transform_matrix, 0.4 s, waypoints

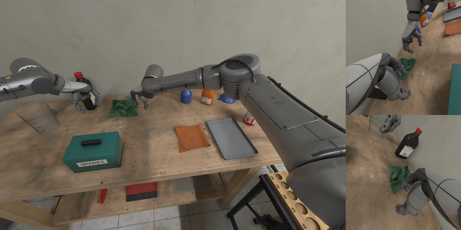R 767 83 251, 3 -2 -100, 66 75 0, 50, tips 13 18 134, 26 84 136, 7 84 135, -11 43 71. L 684 295 333, 0 0 -100, -77 64 0, 50, tips 13 -18 134, 25 -84 135, 7 -84 136, -11 -44 72. Base. Head -8 42. Camera 140 -9 735, 73 -10 -67, -14 -99 0
right matrix: -0.754 0.656 0.031 0.767 0.656 0.755 -0.020 0.083 -0.037 0.005 -0.999 0.251; gripper: 0.050; thumb: 0.013 0.018 0.134; index: 0.026 0.084 0.136; middle: 0.007 0.084 0.135; ring: -0.011 0.043 0.071
left matrix: -0.639 -0.769 -0.004 0.684 -0.769 0.639 -0.004 0.295 0.006 0.001 -1.000 0.333; gripper: 0.050; thumb: 0.013 -0.018 0.134; index: 0.025 -0.084 0.135; middle: 0.007 -0.084 0.136; ring: -0.011 -0.044 0.072
base: 0.000 0.000 0.000
head: -0.138 0.734

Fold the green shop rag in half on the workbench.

right matrix: -0.799 0.594 0.093 0.798 0.593 0.804 -0.040 0.117 -0.098 0.023 -0.995 0.226; index: 0.026 0.083 0.136
left ring: -0.011 -0.044 0.071
